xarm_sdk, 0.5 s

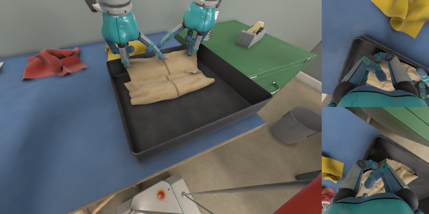R 461 -289 57, 19 0 -98, -93 33 -17, 0, tips 0 0 117, -17 0 79, 0 12 124, -98 0 107. L 474 -85 63, 19 0 -98, 93 -33 18, 0, tips 0 2 118, -17 0 79, 0 -10 124, -97 0 107. Base. Head -26 52. Camera 144 -33 253, 56 -27 -78, -44 -90 0
right.set_servo_cartesian([460.9, -288.7, 56.6, -170.0, 3.7, -109.0])
right.set_gripper_position(0)
right.move_thumb(0.0, 0.3, 116.8)
right.move_index(-17.2, 0.0, 79.3)
right.move_middle(0.0, 12.2, 124.3)
right.move_ring(-97.7, 0.0, 106.6)
left.set_servo_cartesian([474.2, -85.5, 62.5, 169.5, -3.5, 71.0])
left.set_gripper_position(0)
left.move_thumb(0.0, 1.6, 118.5)
left.move_index(-17.1, 0.0, 79.1)
left.move_middle(0.0, -10.4, 124.2)
left.move_ring(-96.9, 0.0, 107.3)
base.move(0.0, 0.0, 0.0)
head.move(-25.8, 51.6)

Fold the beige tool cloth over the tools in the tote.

right.set_servo_cartesian([460.8, -288.8, 59.5, -169.6, 4.0, -109.0])
right.move_thumb(0.0, 1.0, 116.0)
right.move_index(-17.0, 0.0, 79.8)
right.move_middle(0.0, 5.1, 121.0)
right.move_ring(-98.0, 0.0, 106.4)
left.set_servo_cartesian([473.1, -85.5, 65.7, 169.2, -3.6, 71.0])
left.move_thumb(0.0, 0.6, 118.1)
left.move_index(-17.1, 0.0, 79.6)
left.move_middle(0.0, -1.7, 120.0)
left.move_ring(-98.0, 0.0, 106.1)
